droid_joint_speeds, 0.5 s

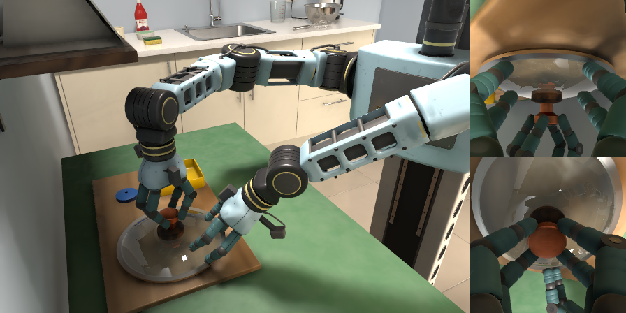R joints 100 25 -103 50 102 -90 -155, 616 -229 87, 0 0 -100, -100 2 0, 19, tips 19 -18 130, 19 17 130, -19 17 130, -19 -18 130. L joints 114 -9 -135 70 -39 19 83, 572 -157 49, 35 -55 -76, 84 54 0, 70, tips 18 43 131, 19 -43 131, -19 -43 131, -19 43 131. Torso joints 555. Base. Camera 884 266 512, -59 -65 -48, -73 68 -2

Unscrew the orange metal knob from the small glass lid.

[-0.02, 0.00, 0.02, -0.01, -0.02, 0.00, -0.12, 0.66, -0.001, -0.031, 0.005, 0.000, 0.035, 0.007, 0.000, 0.034, 0.007, 0.000, -0.036, 0.007, -0.01, 0.00, 0.00, -0.01, 0.00, 0.01, -0.01, 0.43, -0.003, -0.010, 0.000, 0.000, 0.013, 0.000, 0.000, 0.015, 0.000, 0.000, -0.015, 0.000, 0.000, 0.000, 0.000, 0.000]
